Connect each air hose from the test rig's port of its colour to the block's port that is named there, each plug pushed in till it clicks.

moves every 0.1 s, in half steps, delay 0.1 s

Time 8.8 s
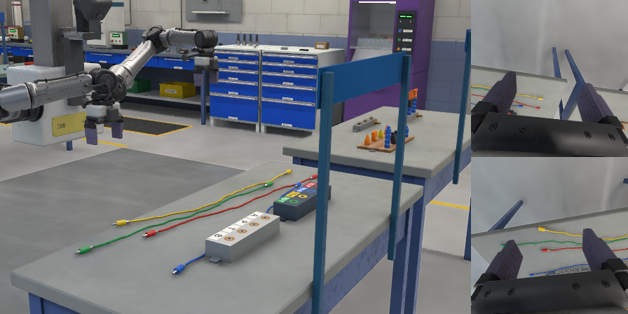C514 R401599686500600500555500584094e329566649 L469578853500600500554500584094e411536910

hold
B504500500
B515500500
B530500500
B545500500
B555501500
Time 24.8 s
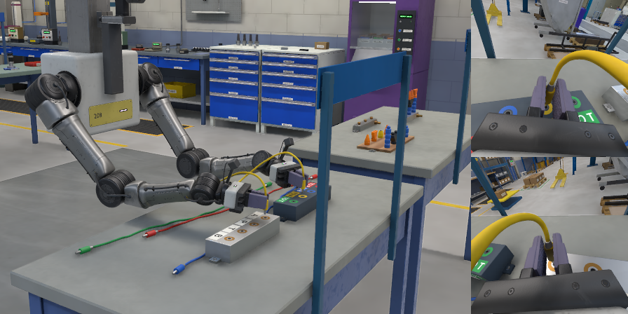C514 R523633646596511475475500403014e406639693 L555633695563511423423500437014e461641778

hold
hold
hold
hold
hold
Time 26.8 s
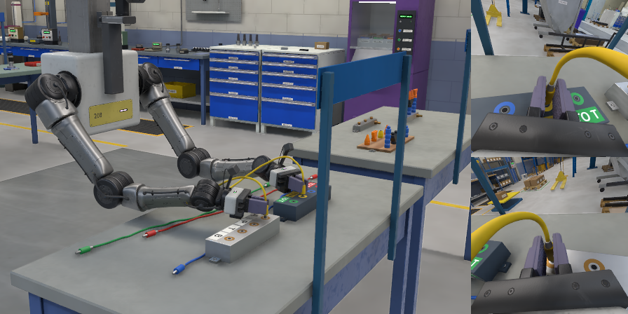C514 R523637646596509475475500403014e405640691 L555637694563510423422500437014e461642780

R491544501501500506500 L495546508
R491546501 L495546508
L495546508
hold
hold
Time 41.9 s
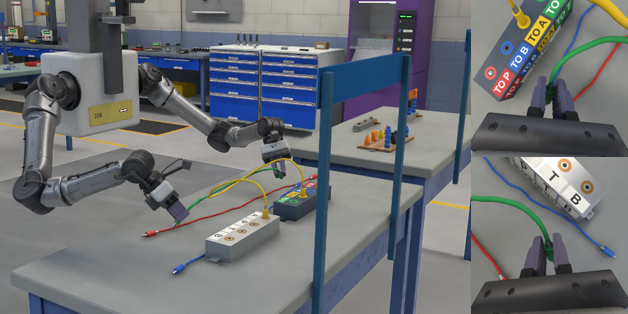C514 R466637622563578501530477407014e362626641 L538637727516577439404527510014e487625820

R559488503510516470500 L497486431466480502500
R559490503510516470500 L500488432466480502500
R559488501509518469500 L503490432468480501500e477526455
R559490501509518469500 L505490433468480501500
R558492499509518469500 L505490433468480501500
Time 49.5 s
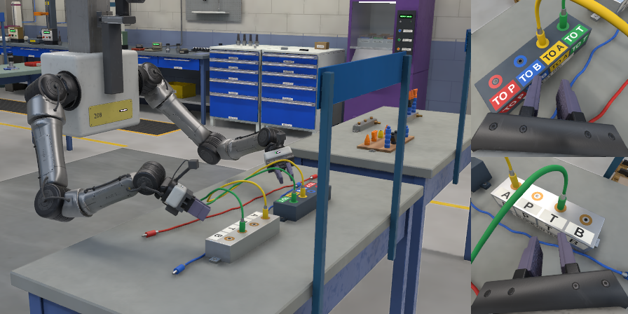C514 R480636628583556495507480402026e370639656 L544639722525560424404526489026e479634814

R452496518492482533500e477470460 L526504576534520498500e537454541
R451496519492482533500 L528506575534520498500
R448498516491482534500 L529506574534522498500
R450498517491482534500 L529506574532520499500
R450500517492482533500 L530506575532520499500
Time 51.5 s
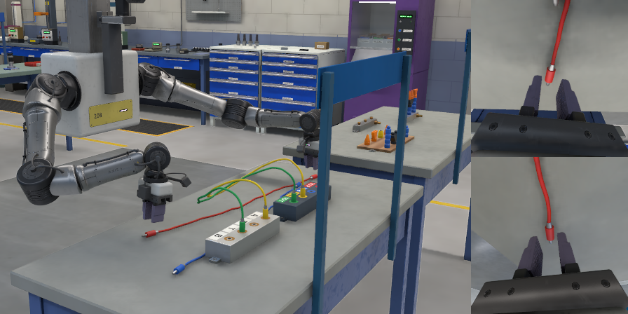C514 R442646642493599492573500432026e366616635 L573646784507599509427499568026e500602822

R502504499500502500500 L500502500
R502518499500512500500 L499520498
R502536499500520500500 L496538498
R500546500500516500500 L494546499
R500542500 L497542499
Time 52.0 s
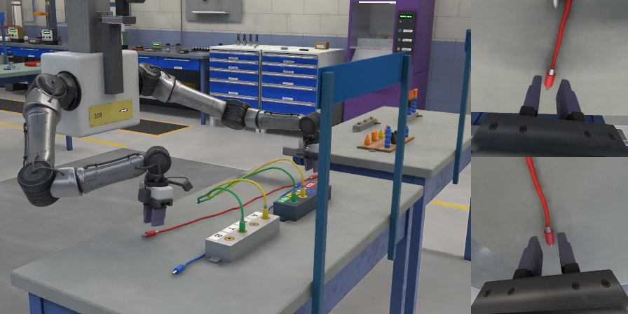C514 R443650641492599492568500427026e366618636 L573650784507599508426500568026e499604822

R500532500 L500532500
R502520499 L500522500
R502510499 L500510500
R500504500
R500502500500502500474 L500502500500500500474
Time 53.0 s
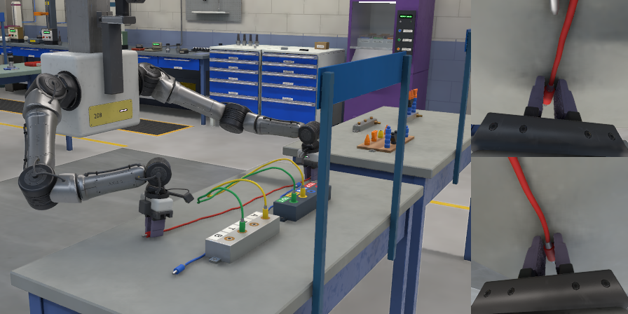C514 R443657641492599493565500424015e366621638 L573657784507599508426500568016e498606820

hold
hold
R503492501500502493500 L501490497493494500500
R506480501502508485500 L499480494483488499500
R515464502504512476500 L493466485474484500500
R528458504505514471500 L488460477471480502500e494500532
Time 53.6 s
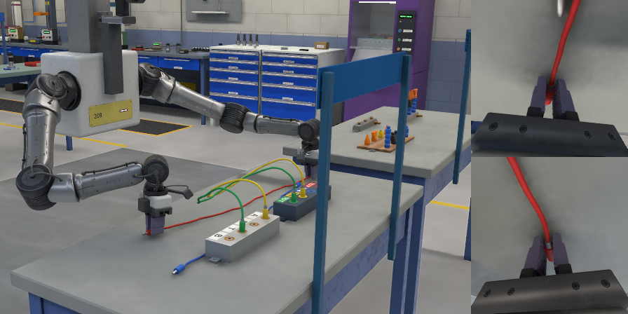C514 R444655641499600494562496422014e364621638 L572655783507600501423505563014e498606822

R539456502506516468500 L486460466468478501500e495502529
R546462502506516468500 L486462462468478501500
R550468502506516468500 L484468458468480501500
R553472502506516468500 L482472457466480502500
R554474499504516469500e511506507 L481474455465478501500
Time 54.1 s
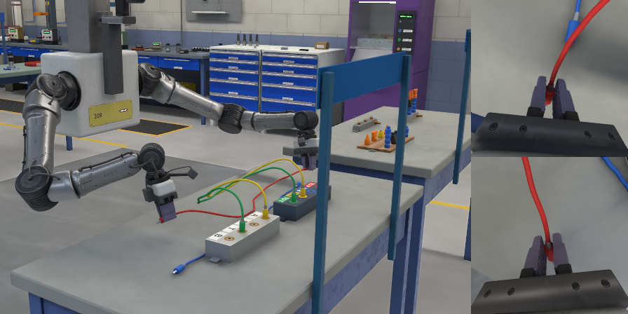C514 R455645642526597497548485413014e364622639 L568645774509596474412520544014e496608829

R555476501504516469500 L482476452465478501500
R556478498506516468500 L484478451468480501500
R556480498506516468500e518530529 L487480449468480501500
R557482497506516468500e525540541 L489482448468478501500
R558484499506516468500e531544549 L489484448465478501500
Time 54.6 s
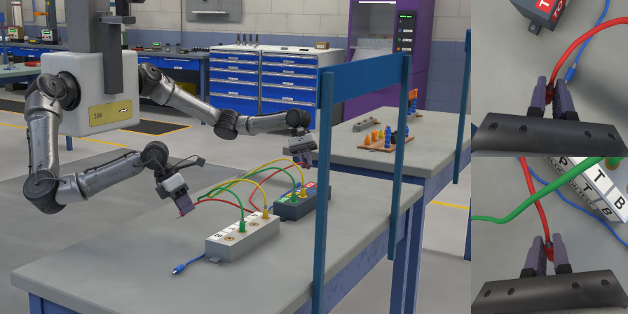C514 R469639642551586496529479407014e368626643 L564639761516585449406529519014e492615831

R557486497506516468500e531544554 L490484450467478500500
R558486495504516469500e534542559 L492484449468480501500
R557486493503518467500e536540562 L495486447468480501500
R557486493503518467500e538536566 L497486446465478501500
R557488493506516468500e541532566 L499488446467478500500
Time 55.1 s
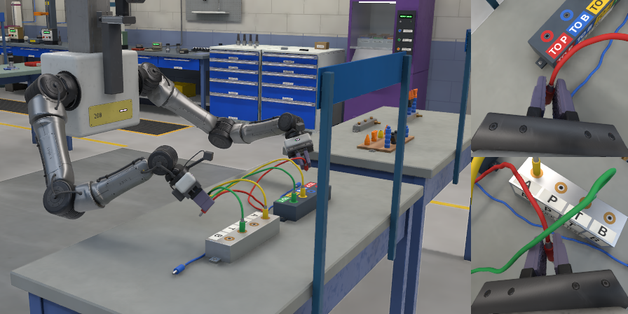C514 R484635640573568491509478403014e377637657 L562635747527567430405529492014e487623828

R556490491506516468500e545526569 L501490448467478500500
R557492490504516469500e546522570 L505492447468480501500
R556492488503516467500e549516571 L510492449468478501500
R556494488506518468500e548510569 L516494450468478501500
R555494487506518468500e551502567 L517496452467478500500
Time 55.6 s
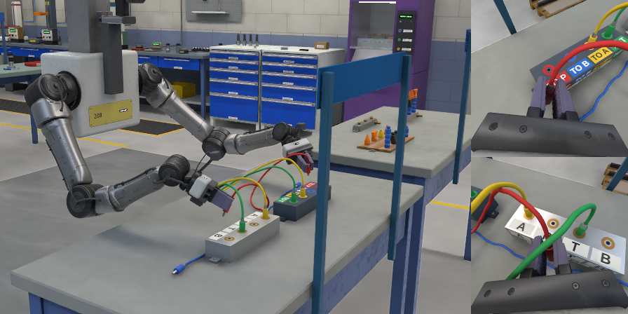C514 R499633638587546483489483402014e388643674 L564633734541545420409522465014e482631819

R556496484504516469500e551496563 L521500454467478500500
R553500483503516467500e549490556 L525502456468478501500
R546502483505518466500e542488549 L526504463468478501500
R538504486504516469500e531490535 L523504472468478501500
R527506490505514474500e520494521 L516508481472482501500
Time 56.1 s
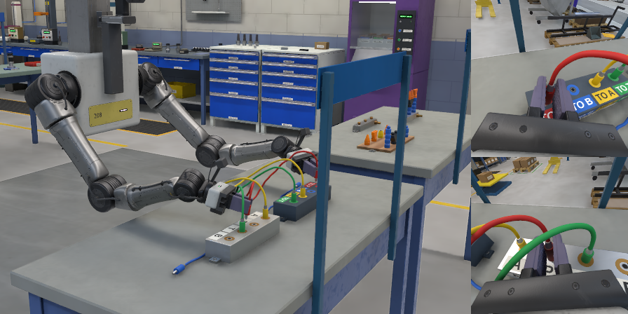C514 R512633634593521471471494404014e401642689 L570633722556521420418508444014e477636805

R516504492504512481500 L511506488478486499500
R507500496503506489500 L506502494488492500500
hold
R502500499
hold
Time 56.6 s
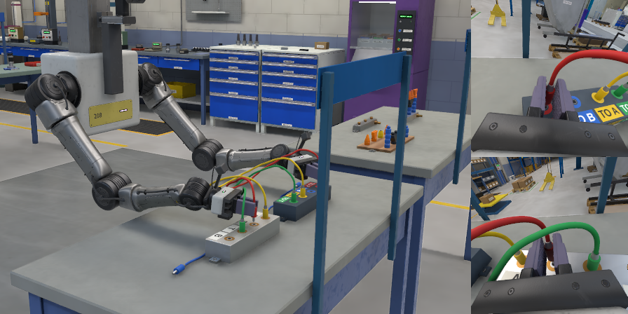C514 R515633632593511465465500406014e404641692 L571634720563511423423500437014e474638799

hold
hold
hold
hold
R500500500
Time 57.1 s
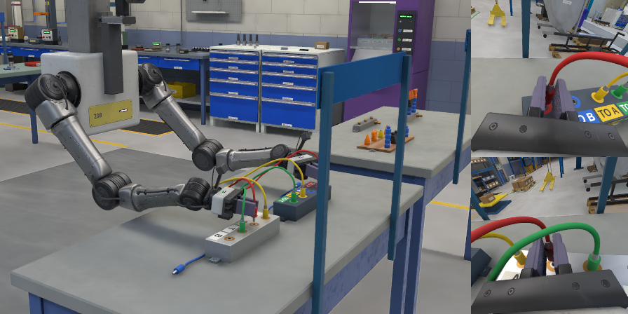C514 R515633632593511465465500406014e404641692 L571634720563511423423500437014e474638799

hold
hold
hold
hold
hold
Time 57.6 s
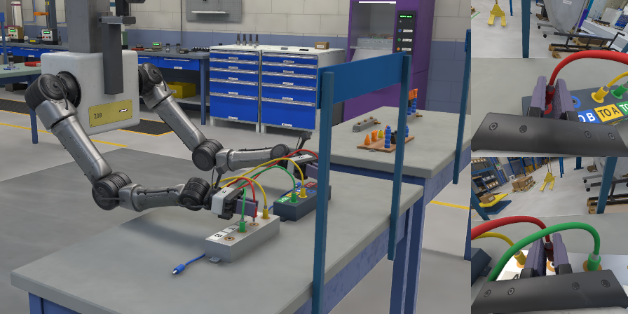C514 R515634632593511465465500406014e404641692 L571634720563511423423500437014e474638799

hold
hold
R500504500 L502504499499500498500
R500508500501500497500 L502508499
R500516500 L500514500
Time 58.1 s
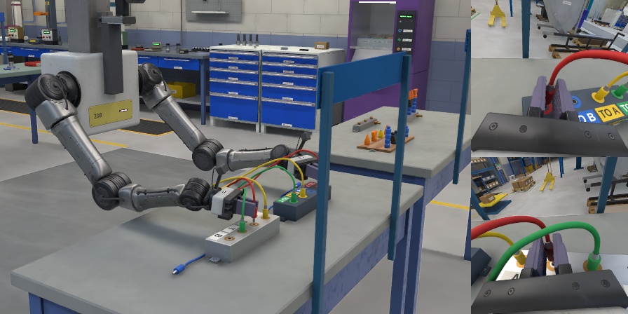C514 R515634632593511465465500406014e404641692 L572634720563510423423500437014e474638799

R500520500 L501520502
R500516500 L501516502
hold
hold
R497520502500500504500 L498520501503500501500
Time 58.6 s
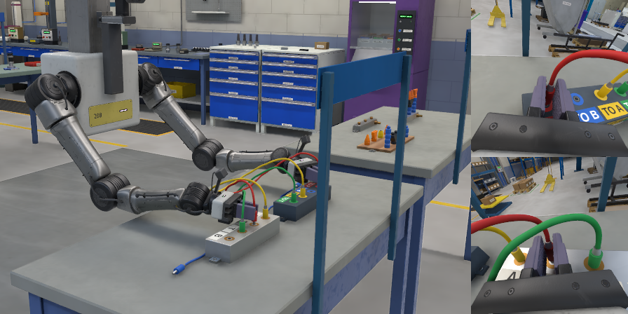C514 R515636632593509465465500406014e402641691 L572637720563510423422500437014e474638800

R495534503 L497534502
R492544503 L496540505504500502500
R492546503503500505500 L496544505
R492546503 L496542505
hold
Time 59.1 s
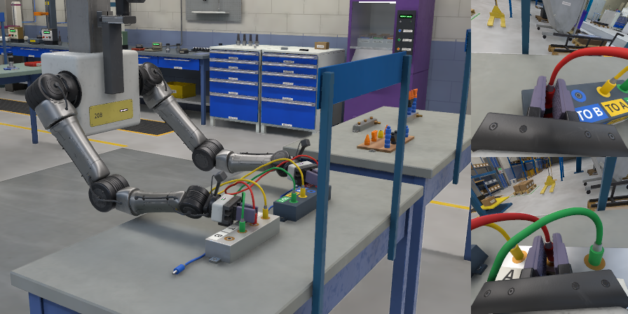C514 R515639632593508465465501406014e401642690 L572639720563509423422500437014e473639800

hold
R492534503 L496534505
R497518502501500506500 L499518503505498504500
R500502500500500504500 L500502500504498502500
R500498500 L502498499
L502498499501500502500
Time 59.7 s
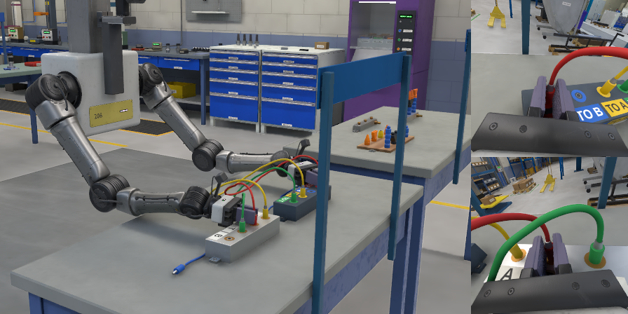C514 R515639632593509465465500406014e402642690 L572639720563510423422500437014e473639800

hold
hold
R500498500500500500512 L502498499500500500512
hold
hold
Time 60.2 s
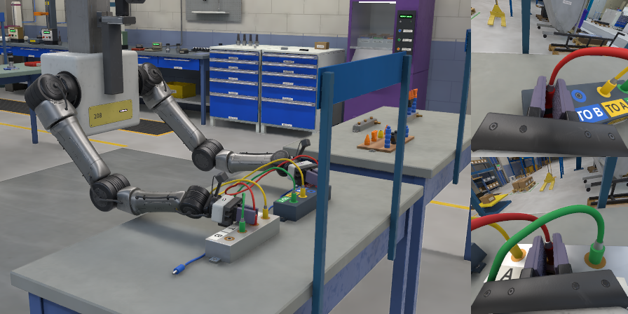C514 R515639632593510465465500406014e402642690 L572639720563510423423500437014e474639799

hold
hold
hold
R498500501 L498502501
R490500504 L493502507
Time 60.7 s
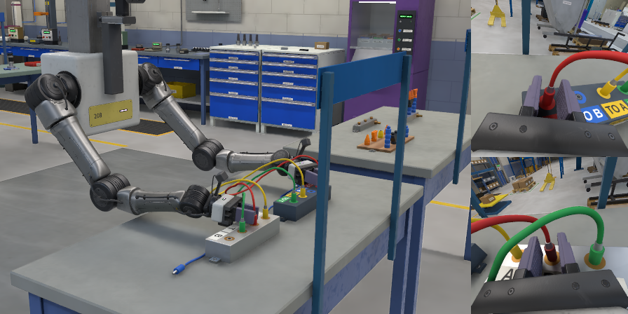C514 R515639632593510465465500406026e402642690 L572639720563510423423500437026e474638799

R479498508 L488500515
R462498514497496507500e469524510 L482498523504502500500
R451496519493490516500 L476498529510504501500
R447494517489484524500 L472496531517510501500
R447492514486482527497 L471498530525514503500
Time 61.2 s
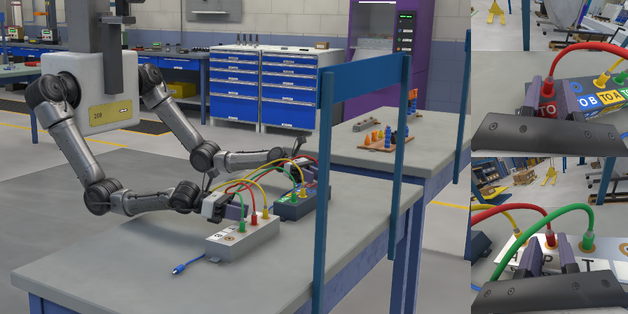C514 R506638636594516469469495405026e396646693 L567638725561514422421503438026e471641803

R448490507486480527500 L474496530530518503500e514492553
R447490502487480529500 L472496531531518504500e518486555
R446492493486478530500 L473494533533518503500
R448492488486478530500 L472494531534518505500
R449490478486480530500 L472494531534518505500
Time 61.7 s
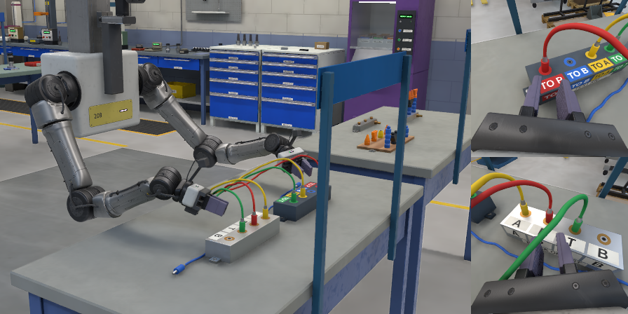C514 R492636636591537482491477403023e385649684 L560637734548538421413515454026e473639816

R454490472486480530500 L473492533533518503500
R459494464486480530500e475470426 L476492534533518503500
R461496461487480529500e480466426 L475492532533518503500
R464498454487480529500 L475490532534518505500
R468500452486478530500 L476488534534518505500
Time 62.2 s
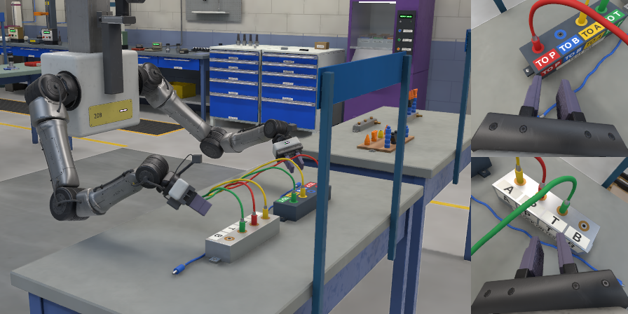C514 R481634628581559492515466407023e378643666 L553635742535562429406523474026e479633826

R471502450486478530500 L478486537533518503500
R474504450486480530500 L481486538533518503500
R474504448486482530500 L481488538532518506500
R479504447486480530500 L487486539532518506500
R481506446487480529500 L499494536534518505500
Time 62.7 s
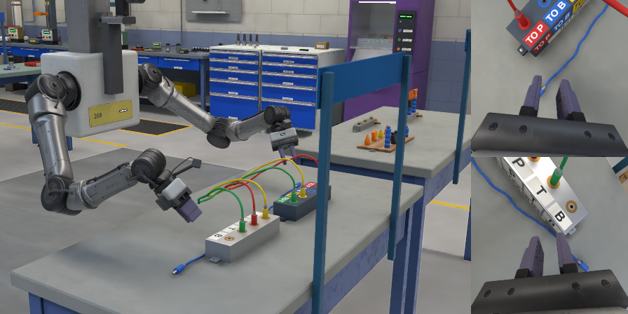C514 R474635615563578496542462417023e377632652 L548632752522581446403524496026e485624833

R482508445487480529500 L512502530533520503500
R484510444486480530500 L522514520533518503500
R486510443486480530500 L524526509533518503500
R487512445486480530500 L522534498533518503500
R488514444486480530500 L521536496533518503500
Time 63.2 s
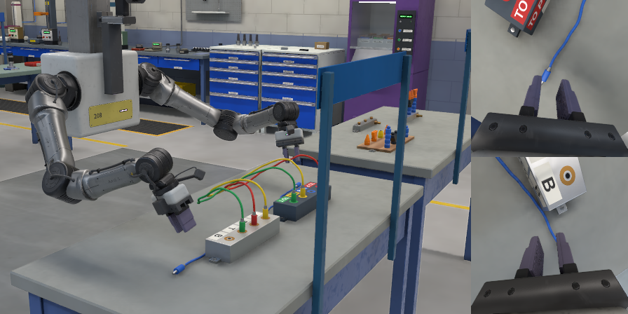C514 R469637600541591496565468432023e382619642 L552635758512595470404518519026e492615830

R491518444486482530500 L518536496533518503500
R493522448486482530500 L514536496533518503500
R497524457486480530500 L511534498533516503500
R499524468485480528500 L507530500533516503500
R501520478487484525500 L504522500528514504500
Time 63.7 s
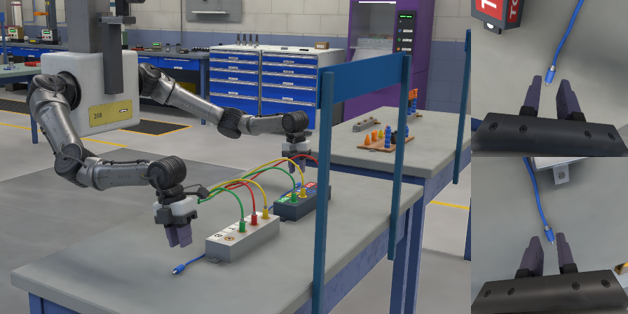C514 R468643587516598489584481449023e392606639 L556644757506600497408507538026e497611818

R502516487491488520500 L503514501523512502500
R502508496495492510500
hold
R498500501500500500500
hold
